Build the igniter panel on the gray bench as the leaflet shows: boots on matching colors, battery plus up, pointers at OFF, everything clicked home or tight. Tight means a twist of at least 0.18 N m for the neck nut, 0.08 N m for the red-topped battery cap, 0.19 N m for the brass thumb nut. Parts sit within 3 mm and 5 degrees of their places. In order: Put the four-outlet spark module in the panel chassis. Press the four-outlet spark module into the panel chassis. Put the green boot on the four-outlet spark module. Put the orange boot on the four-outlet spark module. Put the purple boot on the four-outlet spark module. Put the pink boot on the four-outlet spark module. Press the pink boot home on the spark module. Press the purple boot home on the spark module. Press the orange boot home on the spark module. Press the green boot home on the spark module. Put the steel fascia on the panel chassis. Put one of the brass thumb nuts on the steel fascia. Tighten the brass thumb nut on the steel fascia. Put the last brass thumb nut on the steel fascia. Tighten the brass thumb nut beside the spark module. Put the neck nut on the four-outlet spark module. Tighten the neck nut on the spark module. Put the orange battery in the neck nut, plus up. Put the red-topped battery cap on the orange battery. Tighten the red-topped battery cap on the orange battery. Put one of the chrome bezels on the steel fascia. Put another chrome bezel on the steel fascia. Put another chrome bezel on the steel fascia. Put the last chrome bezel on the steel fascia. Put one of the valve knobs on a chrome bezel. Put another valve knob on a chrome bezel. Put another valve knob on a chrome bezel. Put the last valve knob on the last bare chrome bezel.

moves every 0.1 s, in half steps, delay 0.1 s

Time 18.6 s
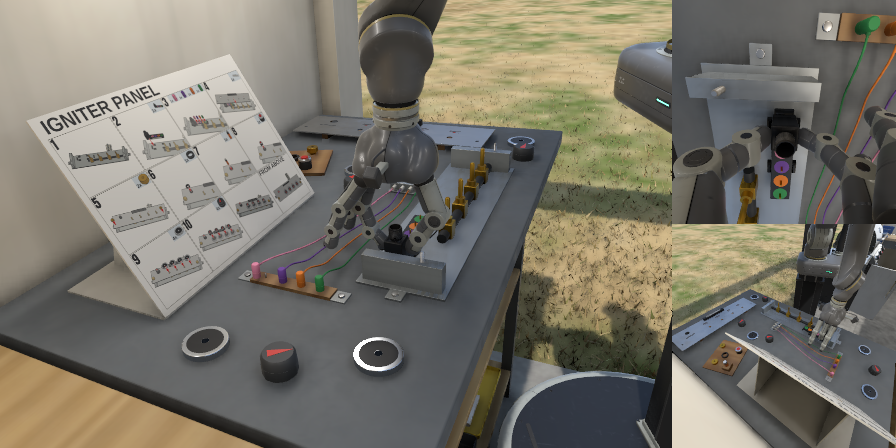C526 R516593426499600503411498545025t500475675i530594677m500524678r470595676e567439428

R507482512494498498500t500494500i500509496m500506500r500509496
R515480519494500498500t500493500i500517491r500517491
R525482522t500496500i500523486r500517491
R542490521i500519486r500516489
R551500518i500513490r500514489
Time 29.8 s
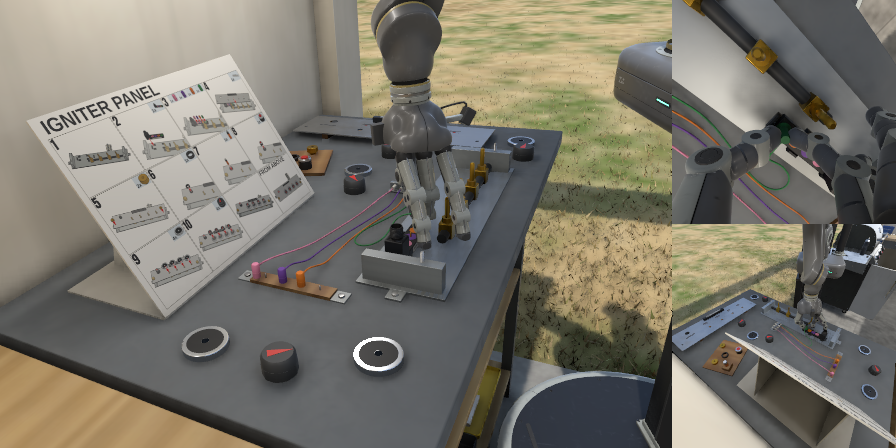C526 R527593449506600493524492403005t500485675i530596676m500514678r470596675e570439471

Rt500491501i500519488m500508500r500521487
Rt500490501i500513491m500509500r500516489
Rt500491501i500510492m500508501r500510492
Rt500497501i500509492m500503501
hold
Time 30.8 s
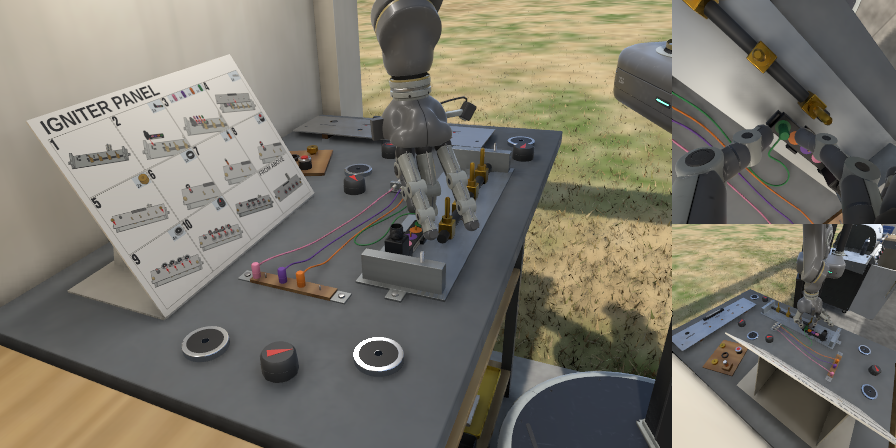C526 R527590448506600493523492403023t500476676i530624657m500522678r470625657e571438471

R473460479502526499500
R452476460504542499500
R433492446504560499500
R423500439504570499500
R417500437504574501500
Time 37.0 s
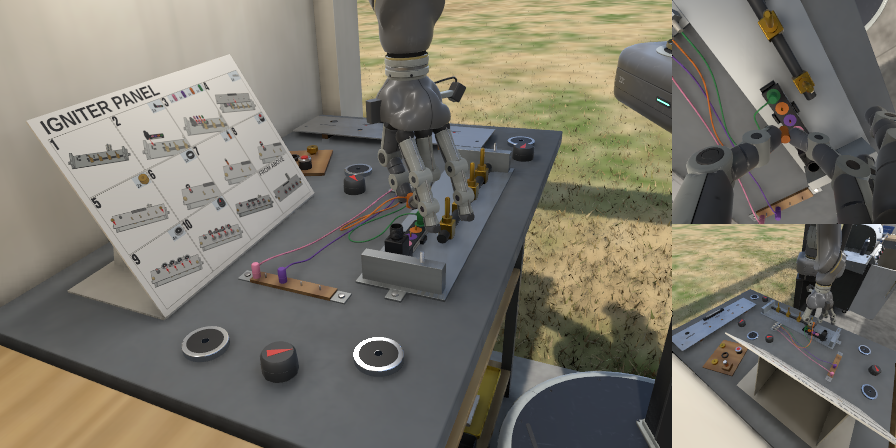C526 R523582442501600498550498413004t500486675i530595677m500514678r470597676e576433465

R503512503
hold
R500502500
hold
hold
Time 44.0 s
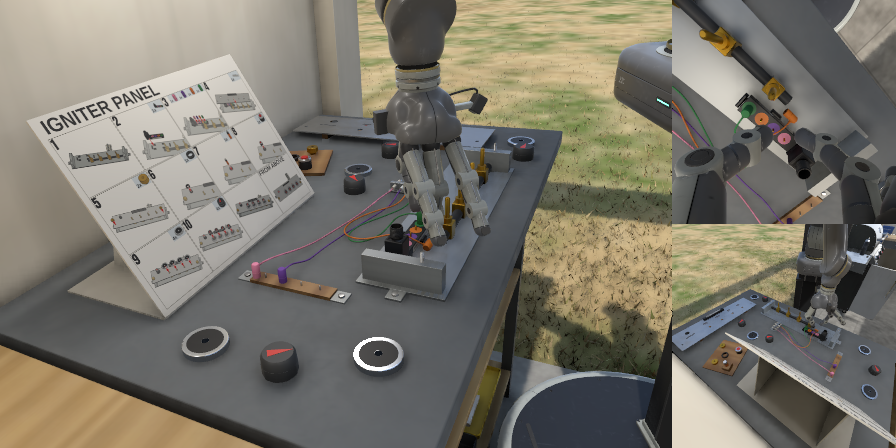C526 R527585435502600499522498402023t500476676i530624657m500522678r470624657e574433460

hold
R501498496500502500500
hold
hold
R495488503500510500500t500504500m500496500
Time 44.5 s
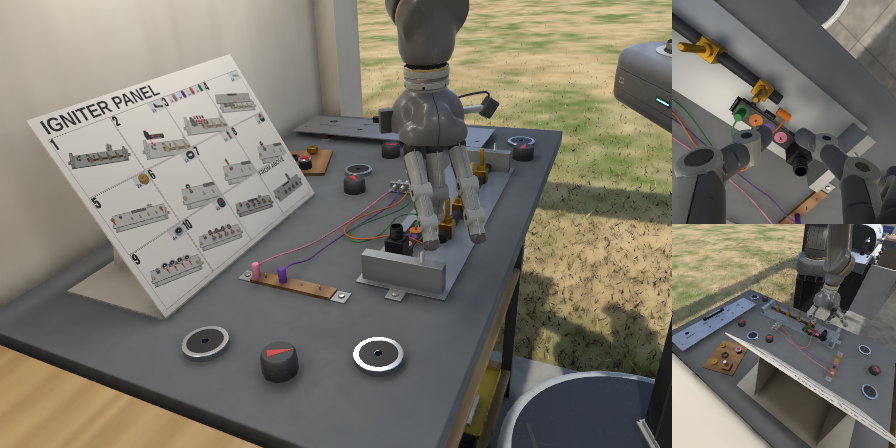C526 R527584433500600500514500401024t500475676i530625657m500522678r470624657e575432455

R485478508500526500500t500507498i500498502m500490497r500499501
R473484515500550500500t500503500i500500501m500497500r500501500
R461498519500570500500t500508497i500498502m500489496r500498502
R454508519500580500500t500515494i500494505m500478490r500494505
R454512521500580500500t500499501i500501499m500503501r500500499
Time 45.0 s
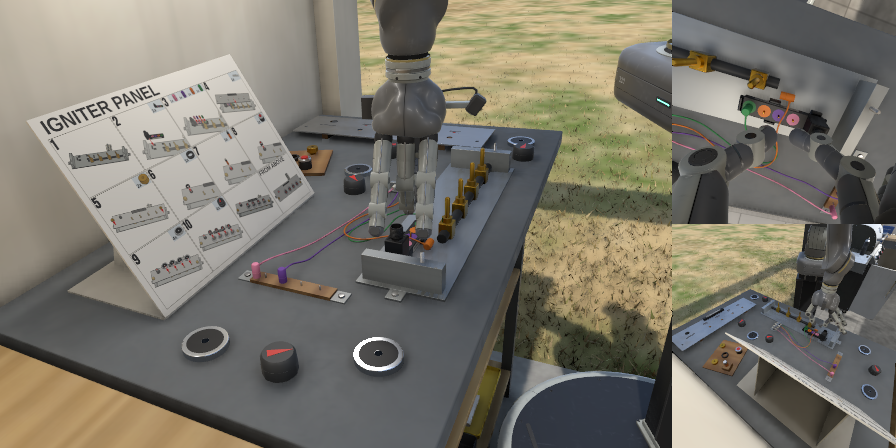C526 R520582437500600500470500404008t500482674i530623658m500513676r470623658e576432454

R461520519500568500500r500504496
R471530514500552500500i500504497m500512505r500507494
R483536509502530501500
R493534504502514501500
R498520501
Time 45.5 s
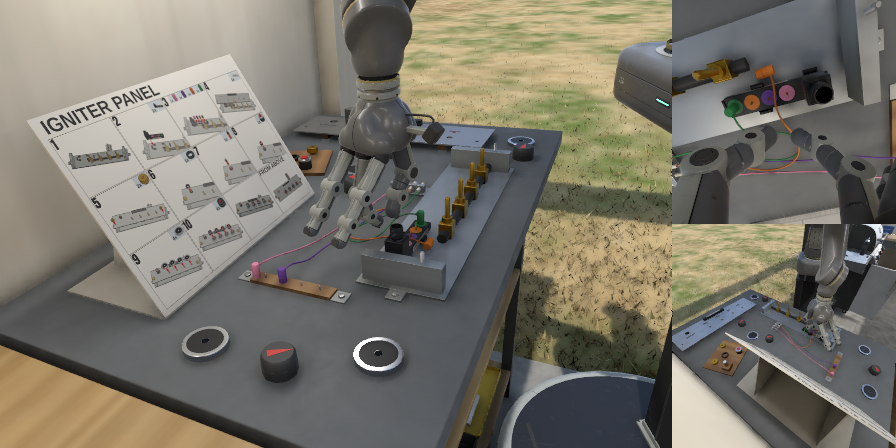C526 R512589441501600500428501431014t500480676i530625656m500518678r470624658e567438451

R500506500499500502500
hold
hold
R502506499
R502514499
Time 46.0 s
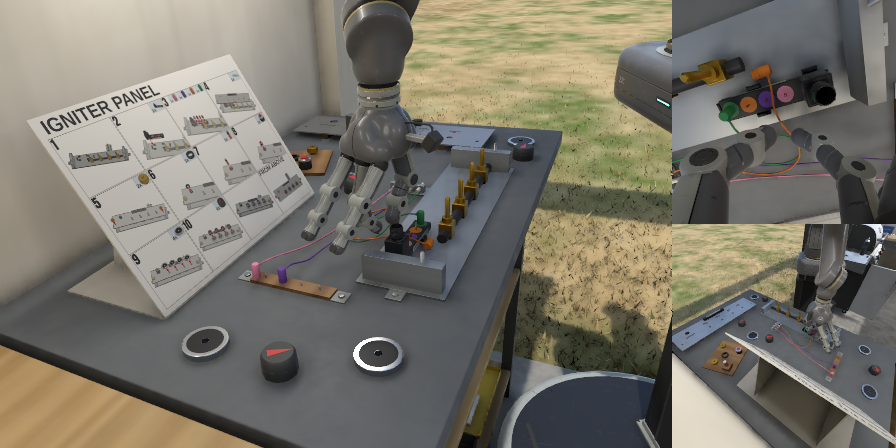C526 R512591441500600500427500432015t500480676i530625657m500518678r470625657e565439451

R502522501
R500526500
R500522500
R500512500
R500504500
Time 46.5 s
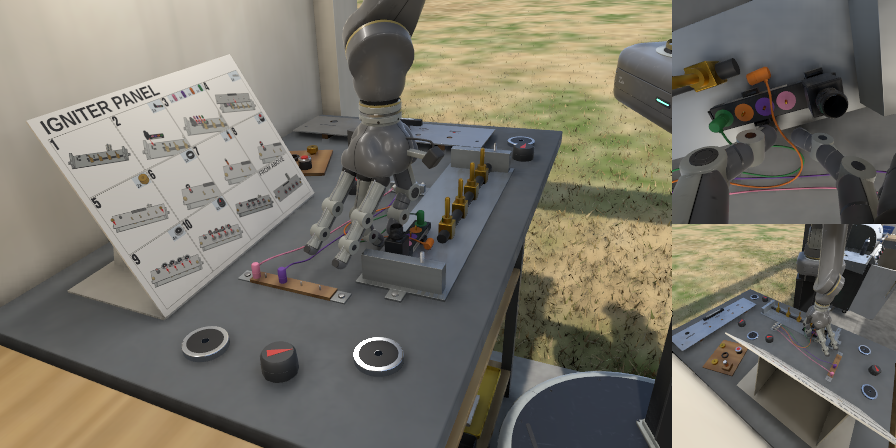C526 R512596441500600500427500431015t500480676i530625657m500518678r470625657e562442450

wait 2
Rt500505500m500495500
hold
Rm500495500
Rt500505500m500495500
Rt500505500m500495500
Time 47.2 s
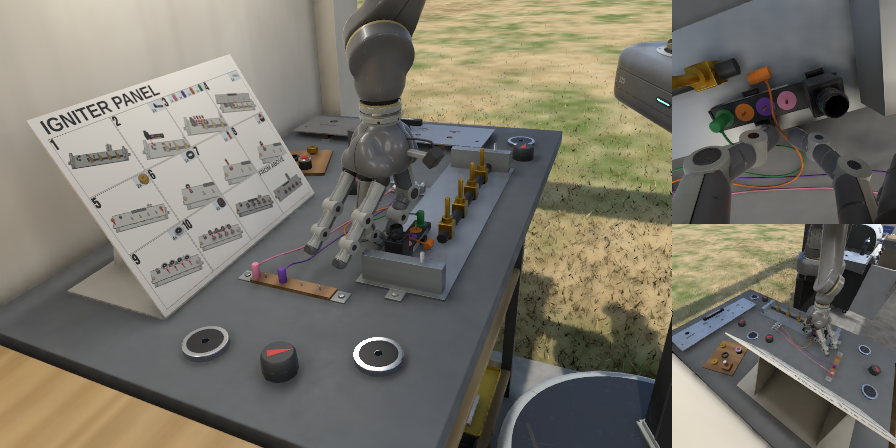C526 R512596441500600500427500431007t500483676i530625657m500514678r470625657e562442450

Rm500495500
Rt500505500m500495500
Rt500505500m500495500
Rt500505500m500494500
Rt500506500
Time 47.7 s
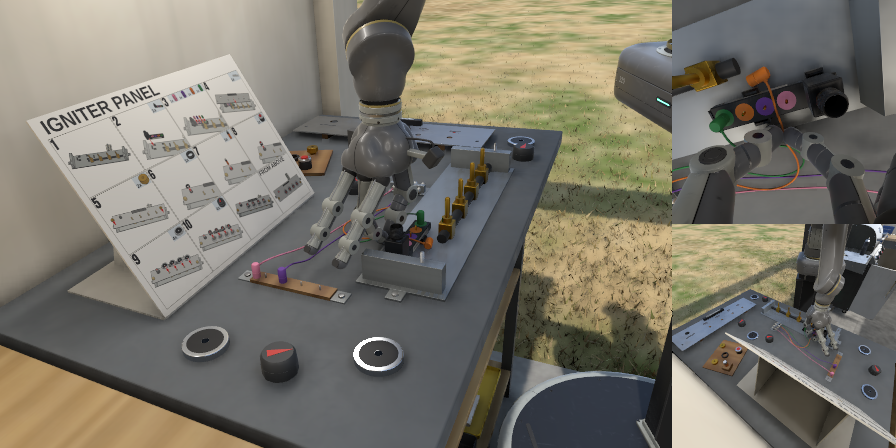C526 R512596441500600500427500431000t500488676i530625657m500508679r470625657e562442450

Rt500506499
Rt500503499m500496498
Rt500508496i500498501m500487494r500498501
Rt500513494i500495505m500480490r500495505
Rt500516492i500492506m500475487r500492506
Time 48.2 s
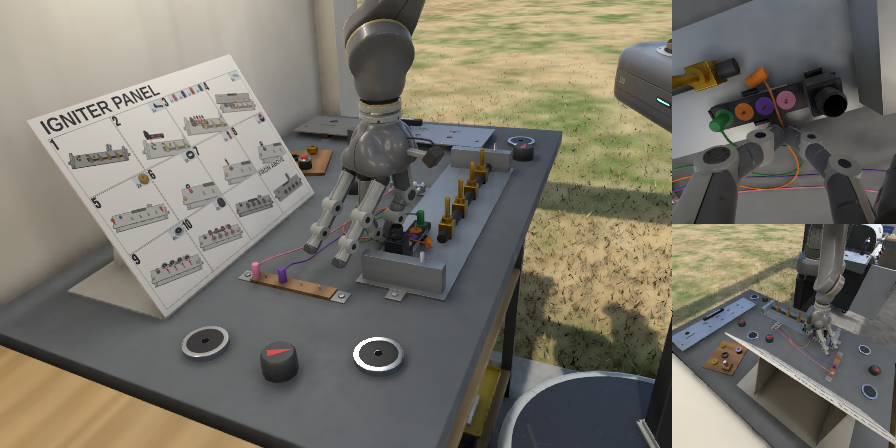C526 R512596441500600500427500431000t500489677i530624658m500507679r470624658e562442450

Ri500492506r500492506
Ri500492506m500476488r500492506
Rt500515493i500492506r500492505
Ri500492505r500492505
Ri500492505r500492505
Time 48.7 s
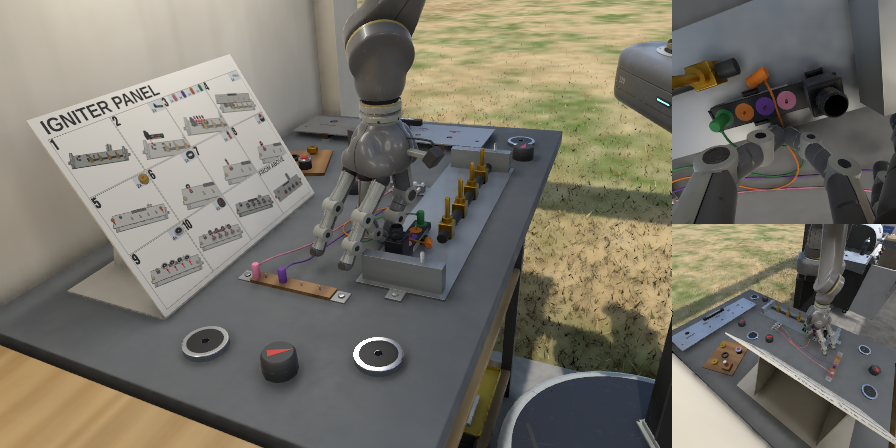C526 R512596441500600500427500431000t500490676i530613666m500507679r470613666e562442450

Ri500492505r500492505
Ri500492505r500492505
Ri500492505r500492504
Ri500493503r500491504
R505492497
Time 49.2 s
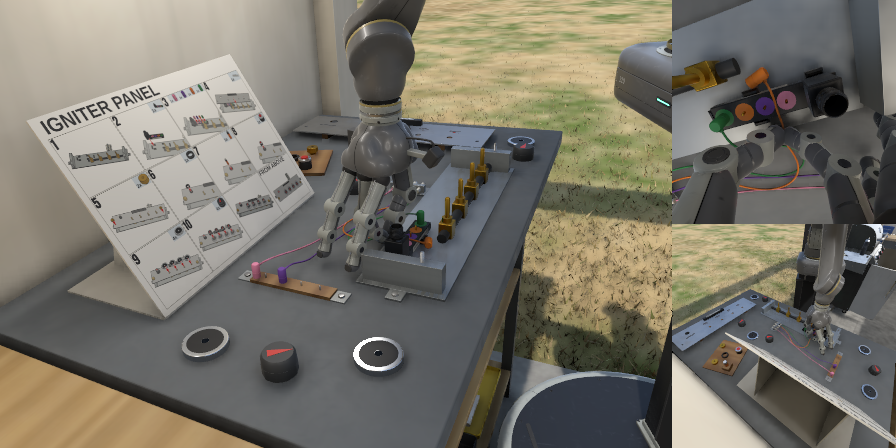C526 R512596441500600500427500431000t500490676i530601674m500507679r470601673e562442450

R511472493i500497501
R521456486i500497501
R533450481
R539448476
R531444480i500496502
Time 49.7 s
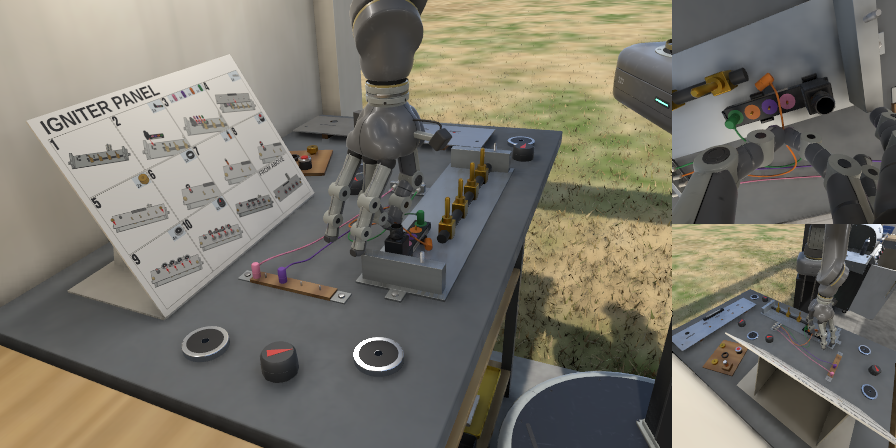C526 R515588439500600500426500433000t500490676i530598674m500507679r470595676e569436449

R516444490
R507452496
R505468497
hold
hold
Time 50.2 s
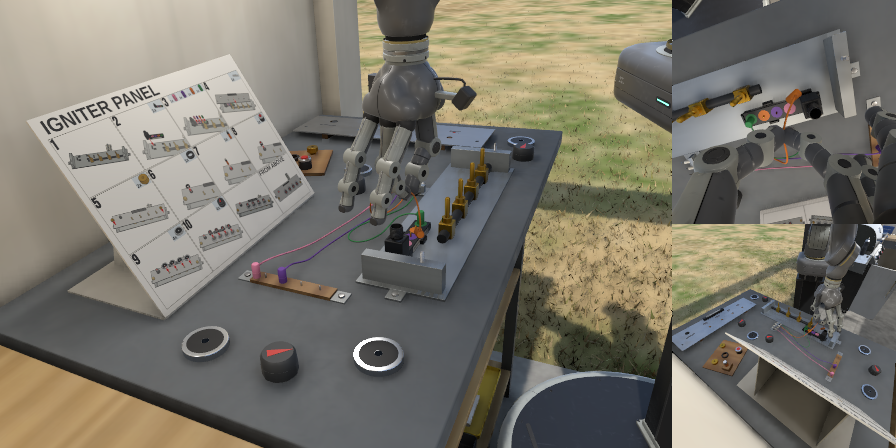C526 R521575435499600500427500431000t500490676i530595676m500507679r470595676e581428448

R498500501
hold
R500500500
hold
hold
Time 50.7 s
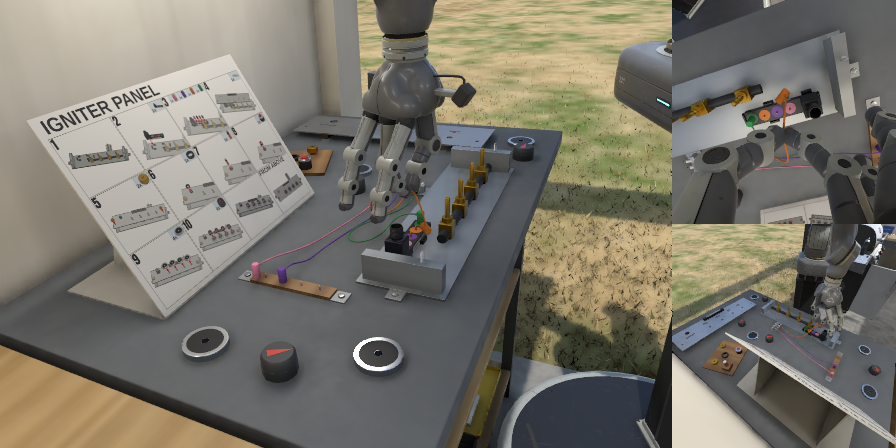C526 R520575435500600500427500431000t500490676i530595676m500507679r470595676e580428448

hold
hold
hold
hold
hold
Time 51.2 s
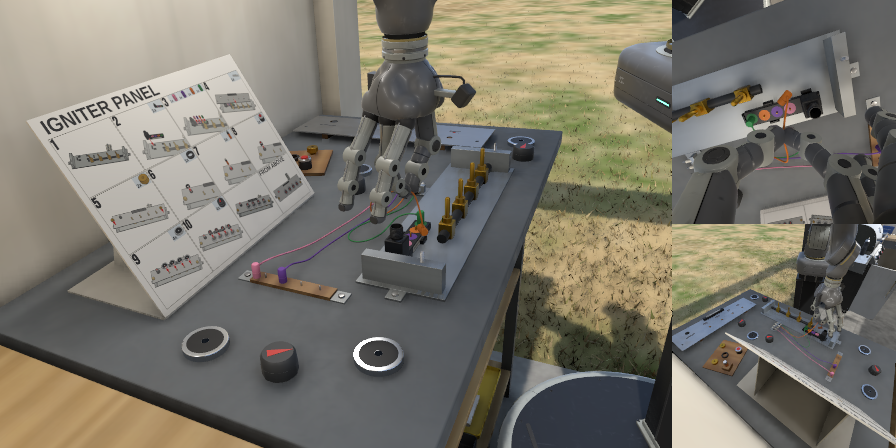C526 R520575435500600500427500431000t500490676i530595676m500507679r470595676e580428448

hold
R484496510500504500500
R466492517500510500500
R454492521500514500500
R449492522500516500500
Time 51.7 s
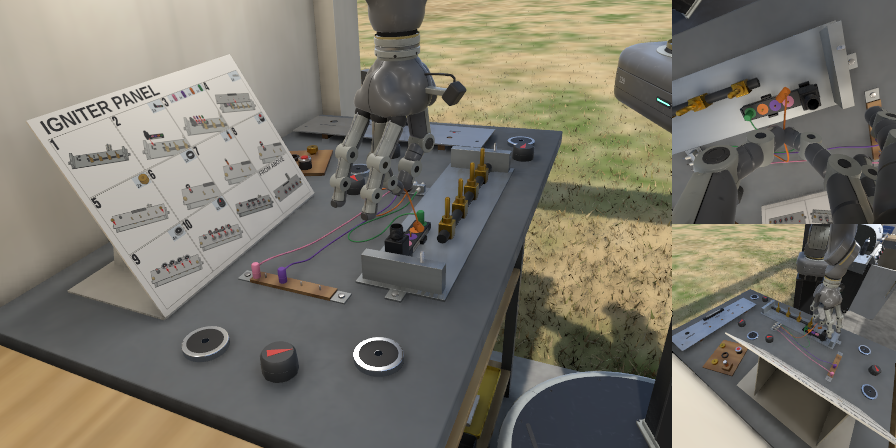C526 R517574437500600500425500434000t500490676i530595676m500507679r470595676e579429449

R451492516500518500500
R452496506500520500500
R454502492500524500500
R456508480499528502500
R459512469501528502500
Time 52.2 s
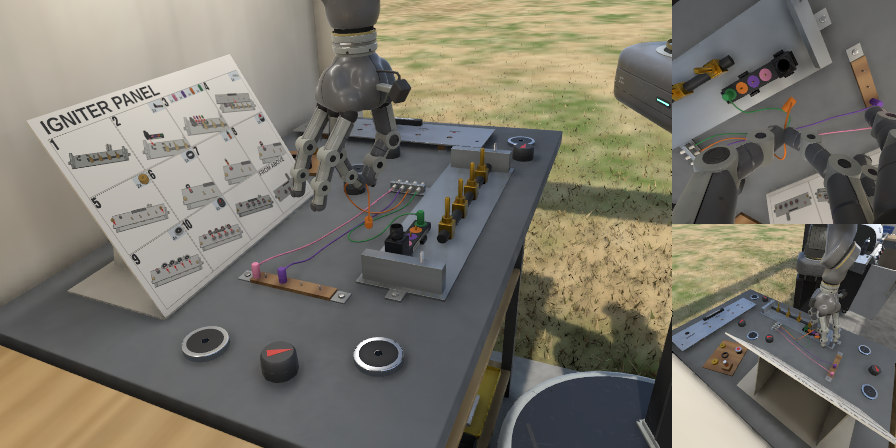C526 R503573440501600500414500450000t500490676i530595676m500507679r470595676e572434449

R462514461502530501500
R463516455500530500500
R465518456499530502500
R469516459499528502500
R471514464499526502500
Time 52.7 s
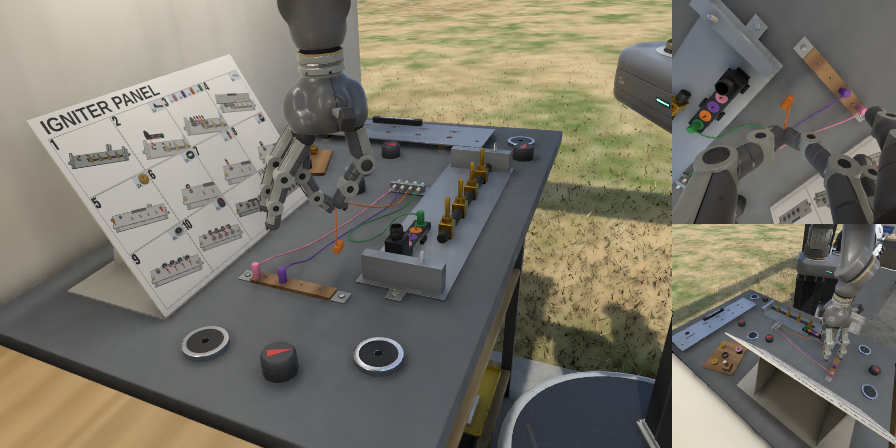C526 R492577430500600500403500477000t500490676i530595676m500507679r470595676e564441441

R476512468499520502500
R482508476499514502500
R491504489500508500500
hold
Rt500503499i500506497m500498498r500506498
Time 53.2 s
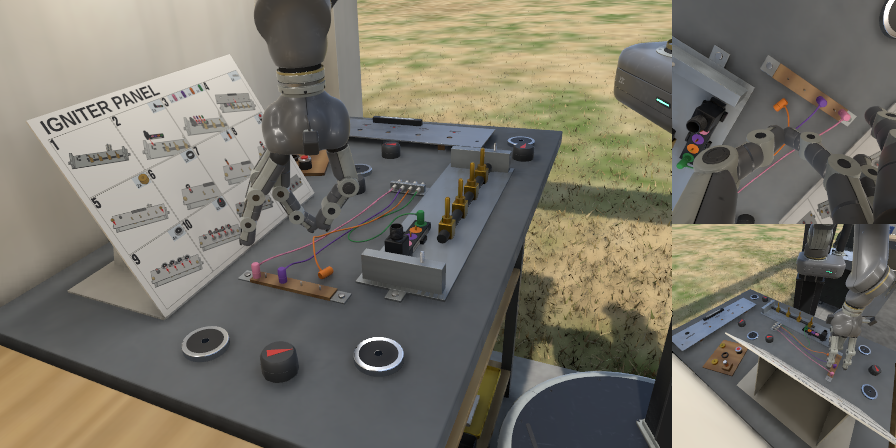C526 R487580422500600500400500494000t500490676i530595676m500507679r470595676e559445436

Ri500515492r500515492
Rt500504499i500520489m500496498r500519489
Rt500509496i500513493m500487493r500512493
Rt500506498i500492504m500490496r500493504
Rt500502499i500496503m500496498r500494504
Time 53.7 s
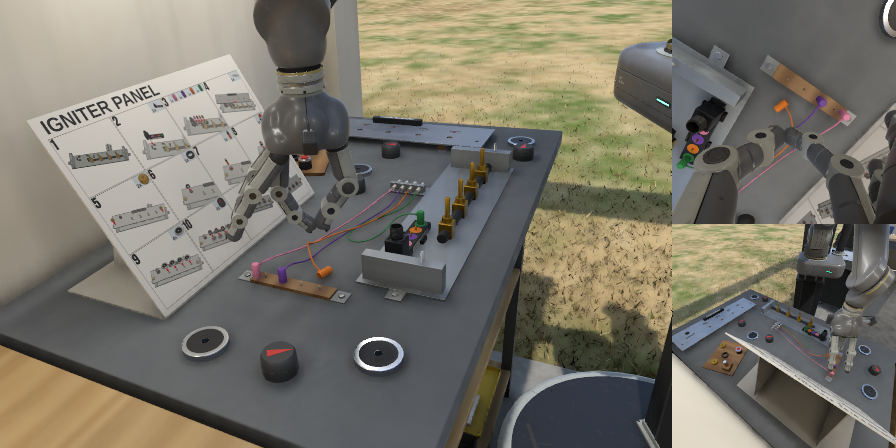C526 R487580422500600500400500494000t500490676i530613667m500509679r470612667e559445436

Rt500502499i500499500m500496498r500499500
Ri500508495m500496498r500508495
Ri500507495m500495498r500509494
Rt500503498
Rr500502499
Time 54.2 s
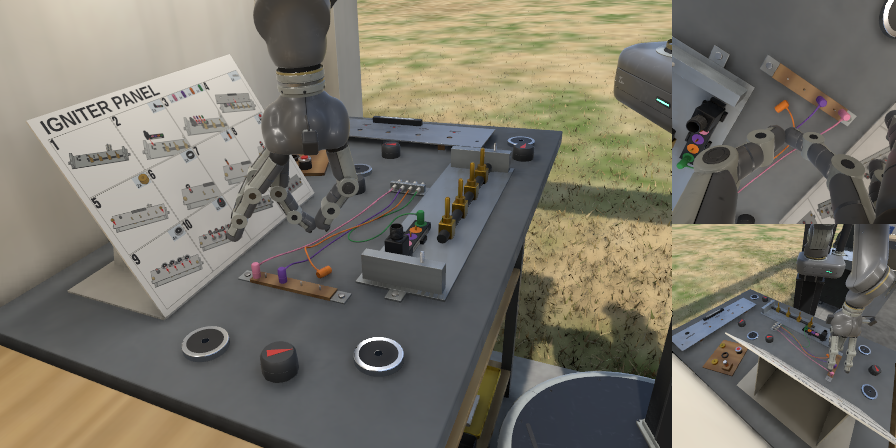C526 R487580422500600500400500494000t500490676i530612667m500509679r470612667e559445436

Ri500499500
Ri500498501r500498502
Ri500498502r500497502
Rt500502499i500498501r500497502
Ri500498501
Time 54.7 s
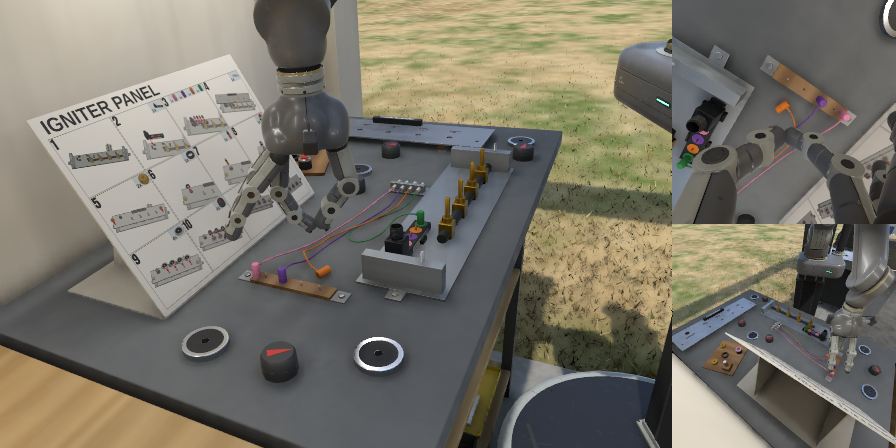C526 R487580422500600500400500494000t500490676i530613666m500509679r470613666e559445436

hold
hold
Rt500497501i500501500m500501500
Rt500479506i500505497m500523506r500504497
Rt500450509i500509494m500556507r500509493
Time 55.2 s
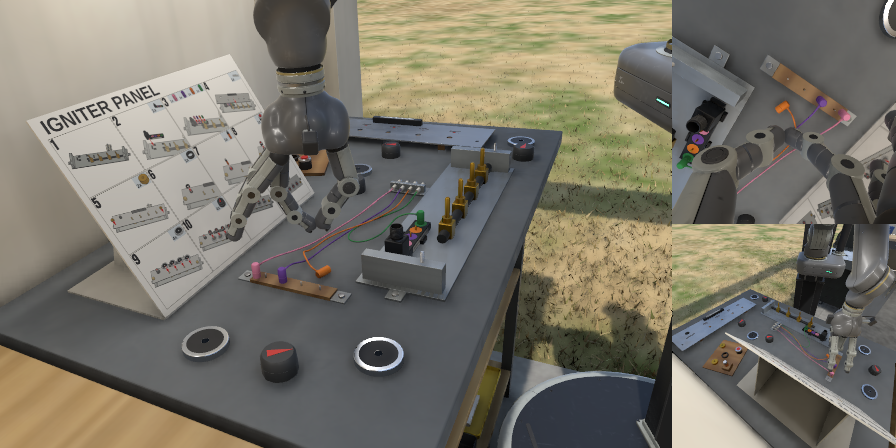C526 R487580422500600500400500494000t500489676i530611667m500509679r470611667e559445436

Rt500425501i500512491m500565503r500512491
Rt500442498i500510492m500560494r500510492
Rt500462493
Rt500477492m500519494
Rm500507497r500503497
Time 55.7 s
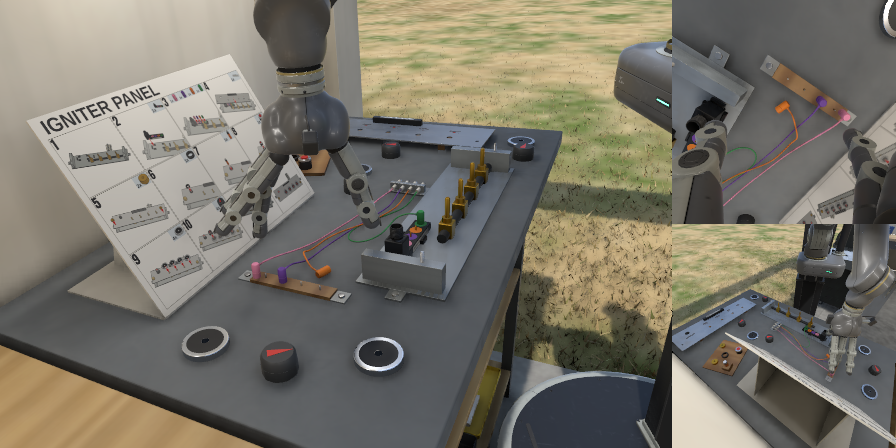C526 R487580422500600500400500494143t500418681i530624658m500584681r470623659e559445436

Rt500494496m500502498r500503497
R500500500501494498500t500507498m500491499
R501500498501482496500t500512499m500488499
R499500498502472492500t500511499m500490499
R498502499505464491500t500509499m500490499
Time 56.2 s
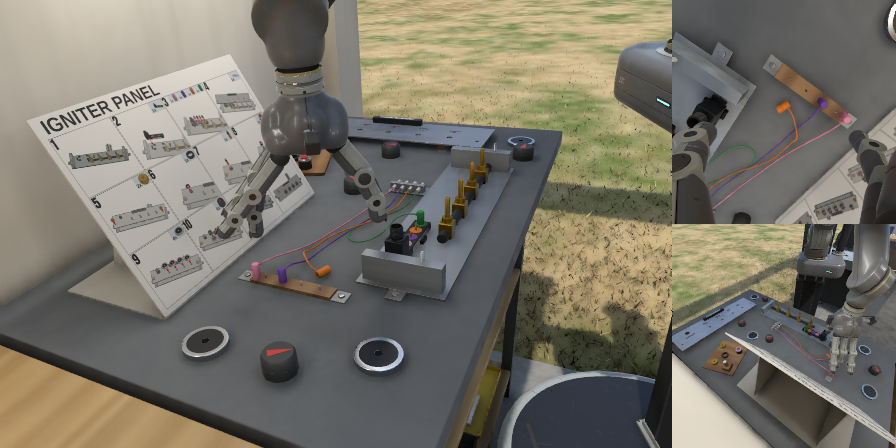C526 R487580422502600501401502487144t500415676i530624658m500582679r470621660e559446436

R498506499505458489500t500508500m500488500
R501508496505452485500t500507500m500488500
R501508496503450484500t500507500m500488500
R499510498501450484500t500507500m500488500
R499508498500448481500t500507500m500488500
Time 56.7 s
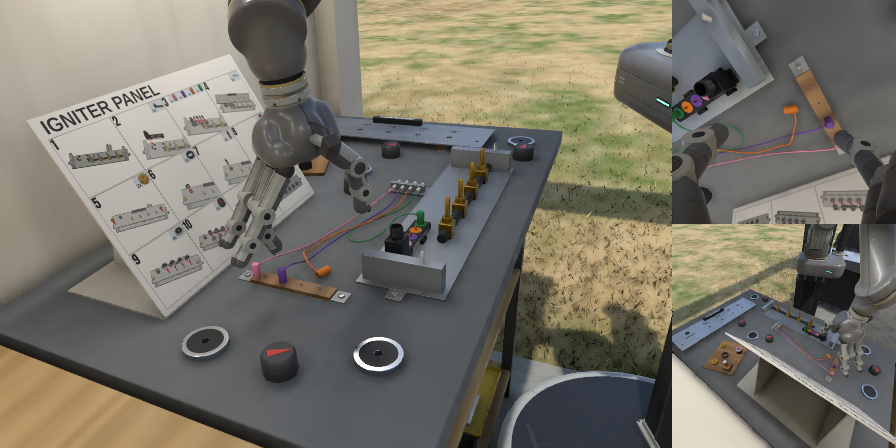C526 R487581422512599507416514448115t500427676i530624658m500566678r470621660e554452437

R499510498500448481500t500508500m500488500
R499510498498450480500t500509500m500488499
R501508496496450480500t500509500m500488494
R499508496496450480500t500509500m500488489
R499510498494452479500t500510500m500487484
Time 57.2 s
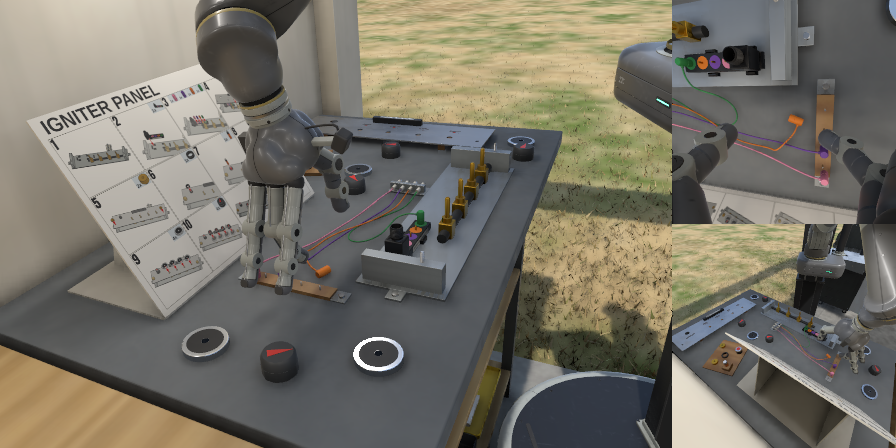C526 R487584421525596514455524414086t500437676i530624658m500547676r470621660e547461436

R501512496492452477500t500510500m500489488
R501512498492452477500t500510499m500489493
R499512498491452476500t500511492m500490497
R499512496489454476500t500512487m500488499
R501512496489454476500t500512484m500495500
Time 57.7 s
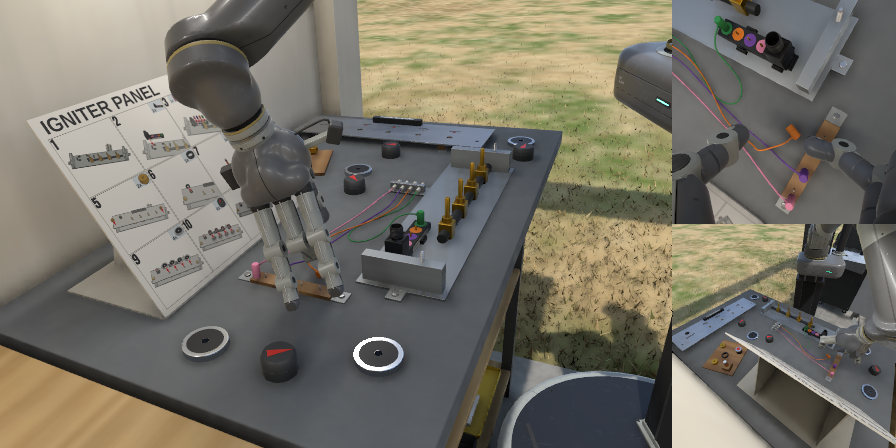C526 R487586420537591521505521402054t500451675i530624658m500528660r470621660e541472434

R501514498487454475500t500512488m500495500
R501514498487458475500t500509493m500497500
R500516500488464478500t500507498
R500516500491472481500t500505500
R501518498492476485500t500505500
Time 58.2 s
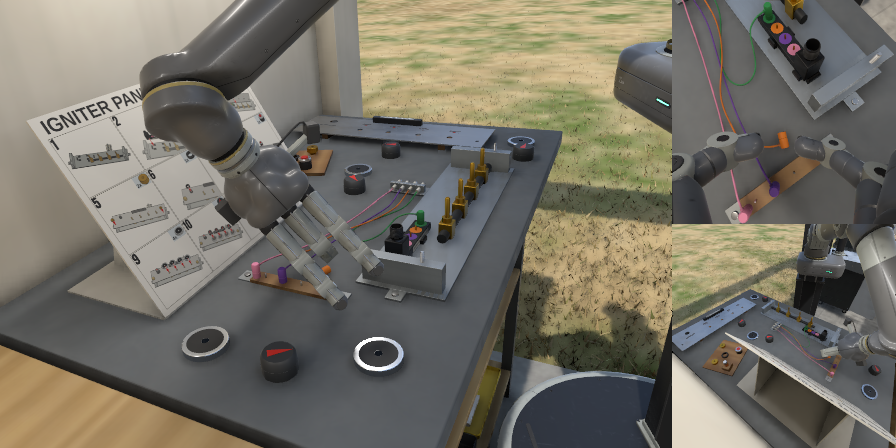C526 R487590420547584527547503412028t500468657i530624658m500520660r470621660e537485431

R501520498493480488500t500507500
R500518500495486490500
R500514500495492494500t500505500
R500506500t500500499i500501499m500498499
Rt500502498i500498501m500494497r500501499
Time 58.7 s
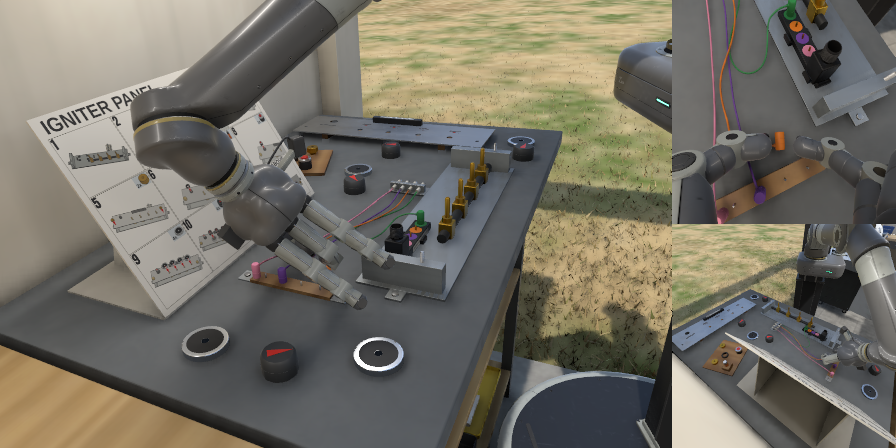C526 R487595420551580530560491421020t500476658i530624658m500520660r470621660e535494428

Rt500501499i500501499m500498499r500503497
R500500500t500500501m500502501r500504496
R500504500t500501501
R500512500502498501500i500505496
R498520499
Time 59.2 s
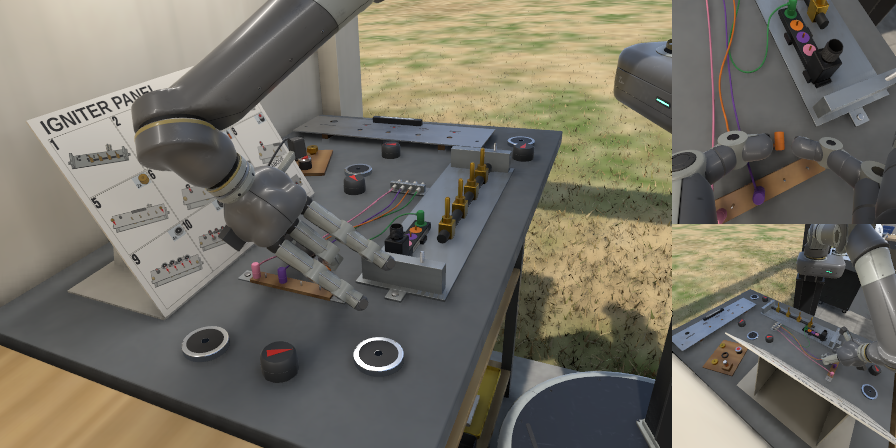C526 R488595420551581530560491421019t500477658i530622660m500519659r470620661e535494428

R499526498i500502498
R500524500
R502516501
R500508500r500503498
Rr500503497
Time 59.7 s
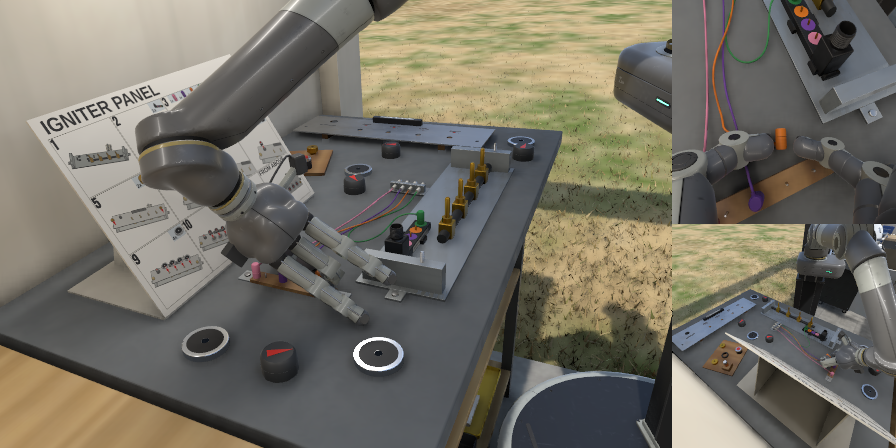C526 R487601419551580531561492421018t500478658i530625657m500519660r470621660e534499427

Rr500503497
Rr500503497
Rm500499500
Rt500505500m500495500r500501499
hold
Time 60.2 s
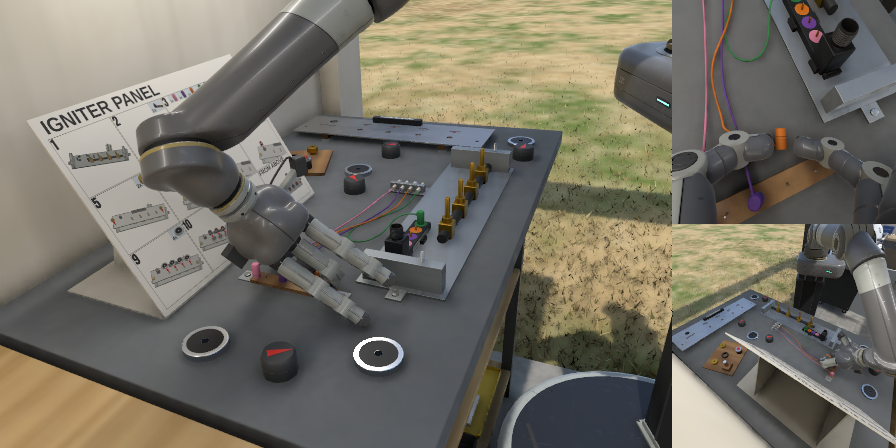C526 R487601419551580531561492421018t500478657i530625657m500519660r470625656e534499428

Rm500495500r500499501
Rt500504500m500495500
Rm500495500
Rt500503500m500501500
Rt500499500m500499499
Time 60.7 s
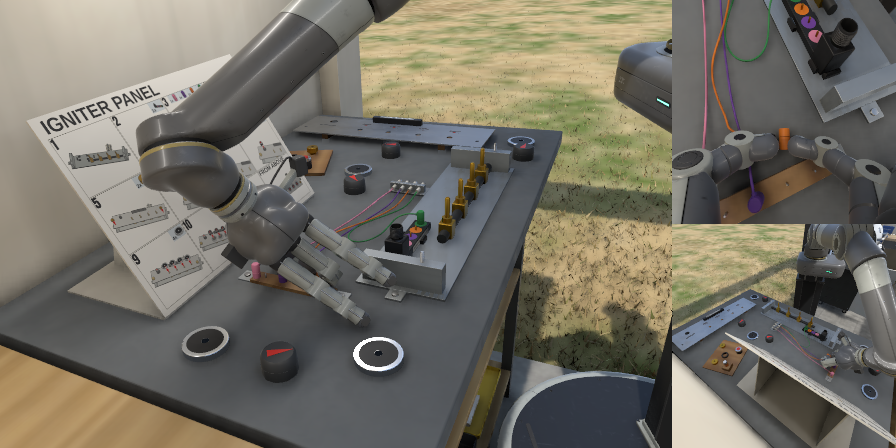C526 R487601419550580531561492421008t500482658i530625657m500514661r470625656e534499427

Rt500503498i500497502m500493496r500497503
Rt500506497i500494505m500487494r500493506
Rt500507497i500493506m500487494
Rt500507497i500492506m500489494r500493506
Rt500508496i500492506m500488493r500492506
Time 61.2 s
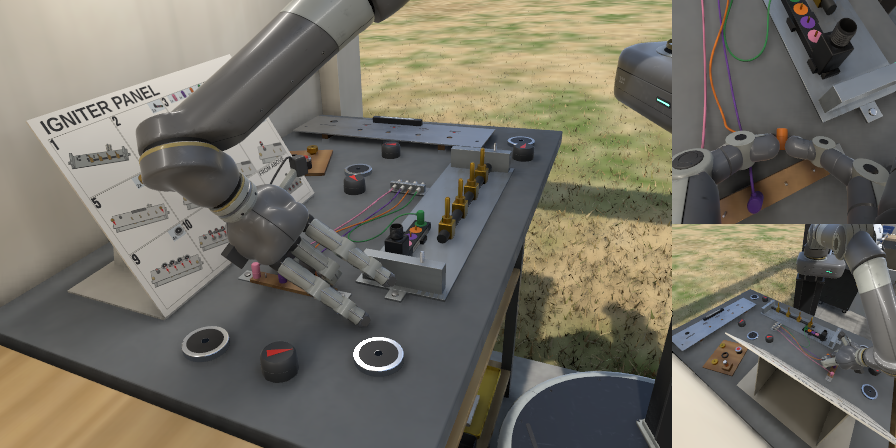C526 R487601419551581531561492421005t500483658i530619662m500511660r470622659e534499427

Ri500492506m500487493
Rt500509495i500492505m500486492r500492506
Ri500493505m500485492r500492506
Rt500510494i500494503m500485491
Rt500511494i500494503m500484490
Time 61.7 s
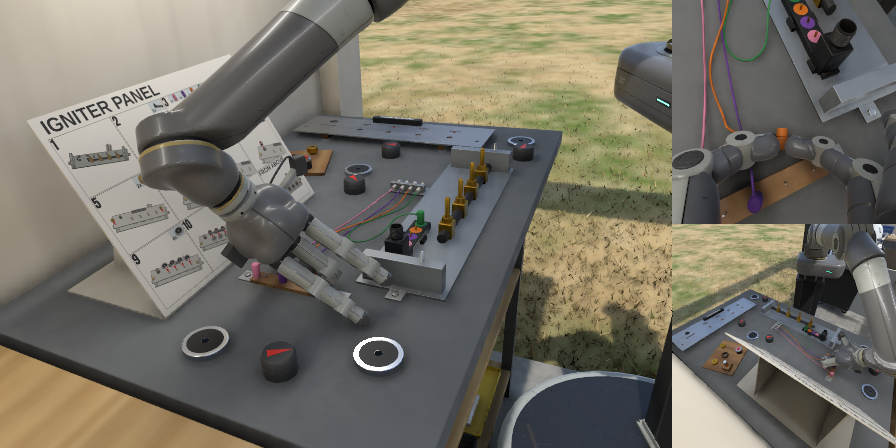C526 R487601419551581530561491421004t500483658i530607670m500511660r470620661e534499428

Ri500496502m500483490r500492506
Rt500512493i500496502m500482489
Ri500496502
R501500502t500513493i500496502m500481488
R501498502t500513492i500496502m500480487
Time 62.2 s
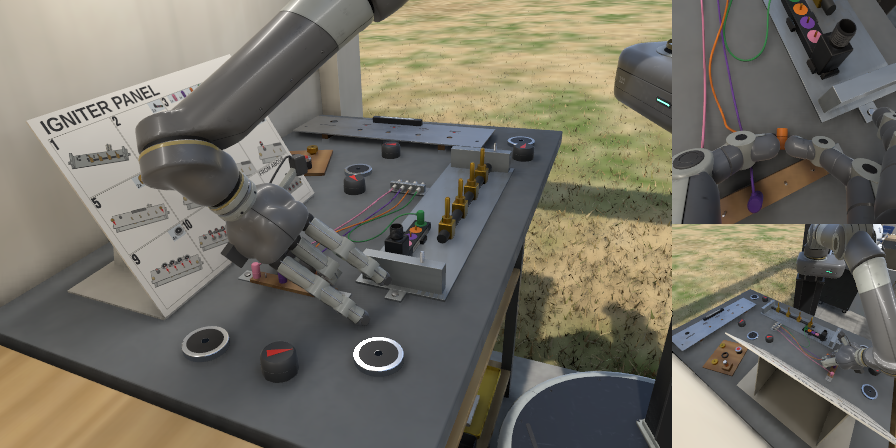C526 R487601419551581530561491421004t500484658i530600673m500511660r470619661e534499428

R499496504t500514492m500479487r500492506
R499492504i500497502r500492506
R499484502
R500478500i500498501m500478486r500492505
R500482500t500513492i500498501m500481488r500492505
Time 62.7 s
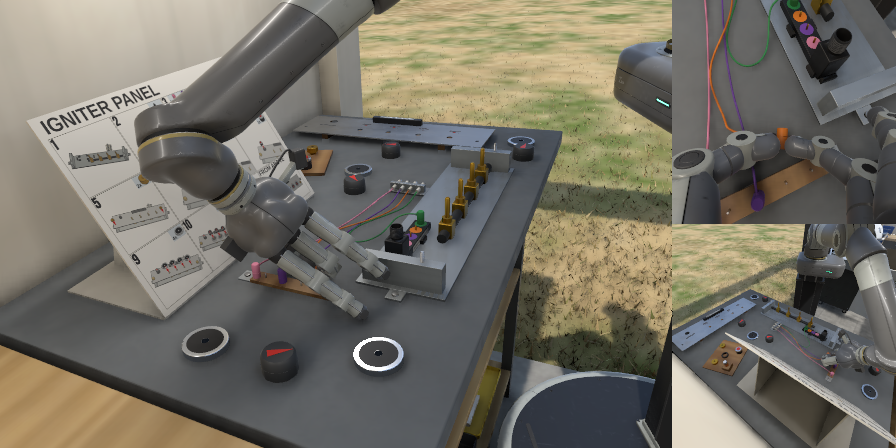C526 R487598419551581531561492421004t500484659i530596676m500511661r470611668e535497428

R500492500t500510494i500497501m500486492r500492505
Rt500508496m500489494r500492505
Rr500492504
Rr500495502
Rt500508495i500511495r500510494
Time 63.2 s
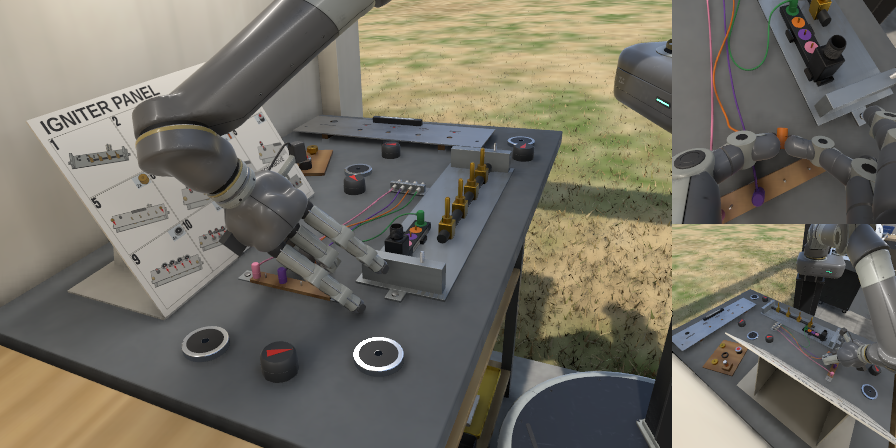C526 R487596419551580531561492421004t500484659i530593677m500511661r470599675e535495428

Ri500513494
Ri500512493r500512493
Ri500512492r500512492
Ri500512492r500511492
Ri500512492r500511491
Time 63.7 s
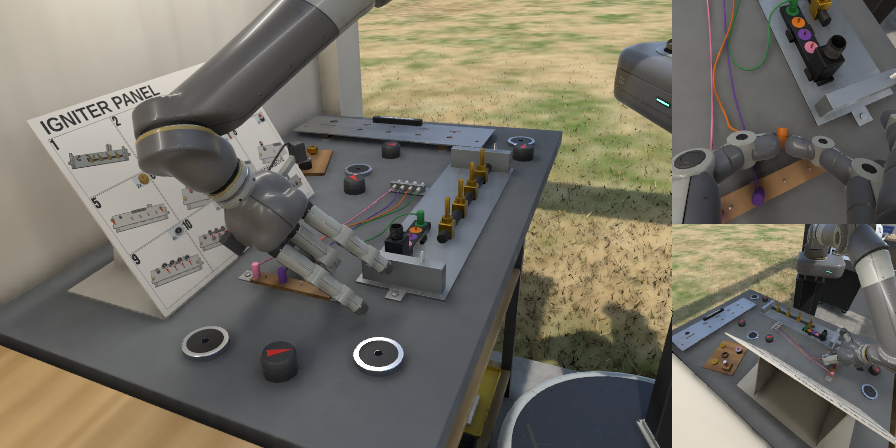C526 R487596419551580531561492421004t500484659i530609668m500511661r470615665e535495428

Ri500511491r500507494
Ri500510492r500507494
hold
hold
R500496500507508512500
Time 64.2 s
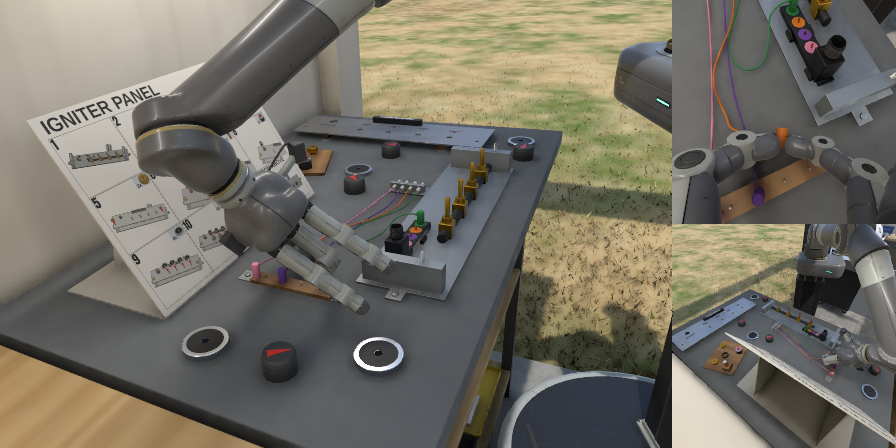C526 R487596419551580531561492421004t500484659i530625656m500511661r470626656e535495428

R500494500513516527500
R502494501517526541500e526412489
R501496502520532550500e540404464
R500496500520536556500e551408442
R499500502520540558500i500501499r500499500e562422421
